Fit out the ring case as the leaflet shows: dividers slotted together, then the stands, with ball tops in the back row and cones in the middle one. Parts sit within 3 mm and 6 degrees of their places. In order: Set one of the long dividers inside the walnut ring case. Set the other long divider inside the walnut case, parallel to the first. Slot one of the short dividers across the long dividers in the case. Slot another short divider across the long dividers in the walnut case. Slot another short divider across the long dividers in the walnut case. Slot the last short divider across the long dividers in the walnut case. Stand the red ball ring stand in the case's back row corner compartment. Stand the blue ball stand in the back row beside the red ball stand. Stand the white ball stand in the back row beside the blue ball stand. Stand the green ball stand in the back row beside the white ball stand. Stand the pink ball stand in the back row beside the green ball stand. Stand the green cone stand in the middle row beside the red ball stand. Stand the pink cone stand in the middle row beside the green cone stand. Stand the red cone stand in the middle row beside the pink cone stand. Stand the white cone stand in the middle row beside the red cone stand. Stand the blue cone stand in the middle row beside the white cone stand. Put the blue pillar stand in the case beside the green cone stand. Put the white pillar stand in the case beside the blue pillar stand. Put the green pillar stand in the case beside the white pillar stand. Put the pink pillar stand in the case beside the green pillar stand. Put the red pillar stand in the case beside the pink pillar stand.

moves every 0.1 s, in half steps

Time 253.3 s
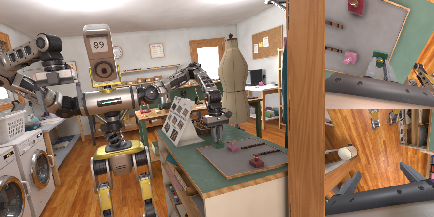C510 R410517415500600500597500523110e344478439 L558584473501600500403500475021e547498537

L588460520500488502500
L599482524500480502500
L598494534500472500500
L590500547500466498500
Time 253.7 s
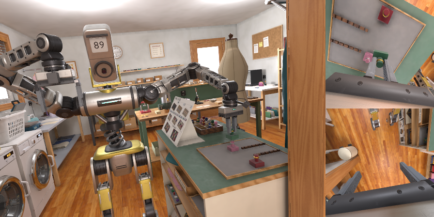C510 R410517415500600500597500523110e344478439 L579579478499600500408499461021e547499538

L572500566500464498500
L545500586500466498500
L515500598500466498500
L488498601500464500500e460460546
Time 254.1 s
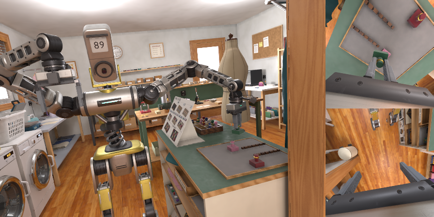C510 R410517415500600500597500523110e344478439 L590579496500600499422500437021e543494543

L474498601502464500500e454460547
L468500600502466500500
L466500600500466500500
L466500600500466500500
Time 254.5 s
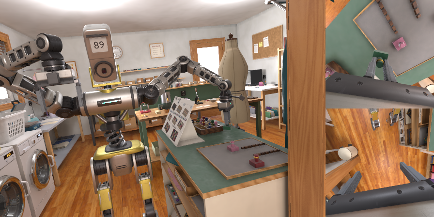C510 R410517415500600500597500523110e344478439 L583579519500600499442500419021e532485553

L466500600502466502500
L466500600502464502500
L466500600500464500500
L466500600500466500500
